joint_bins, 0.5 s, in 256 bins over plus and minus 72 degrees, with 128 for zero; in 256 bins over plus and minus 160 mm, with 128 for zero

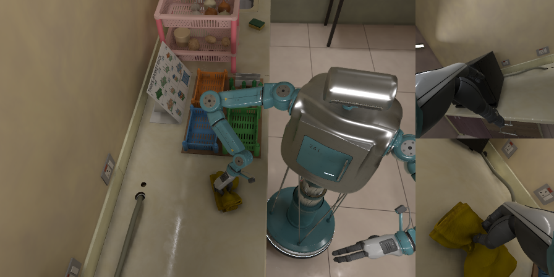R joints 73 66 -109 127 23 -78 113, 383 -322 40, 0 1 -100, 84 -54 -1, 7, tips 19 27 125, 21 51 126, 4 48 125. L joints 58 58 -24 114 89 -62 17, 480 202 395, 18 -51 -84, -79 44 -44, 96, tips 15 12 123, 21 -106 124, 4 -106 125. Torso joints 415. Base. Camera 929 69 1418, -45 -37 -81, -56 82 -6

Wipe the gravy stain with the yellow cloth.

130 107 137 106 140 128 122 0 128 128 128 128 128 128 128 128 128 128 128 128 128 128 128 128 255 128 128 128 128 128 128 128 128 128 128 128 128 128
